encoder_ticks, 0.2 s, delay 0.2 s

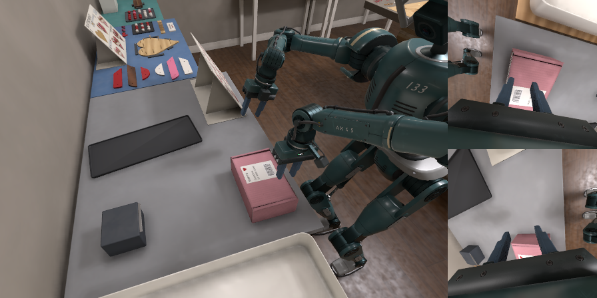R joints 86 53 -75 115 75 -92 -31, 479 -214 174, 34 0 -94, -94 -2 -34, 50. L joints 121 21 -121 101 108 -64 -19, 465 71 150, 14 -2 -99, 99 2 14, 35. Torso joints 364. Base. Camera 742 499 756, -15 -69 -71, -96 26 -5
3022,2649,1197,3354,2904,1001,1694,50,3419,2291,669,3201,3279,1318,1835,35,364,0,0,2048

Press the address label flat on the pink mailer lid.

3022,2649,1197,3354,2904,1001,1694,50,3491,2471,637,3291,3274,1272,1740,60,364,0,0,2048
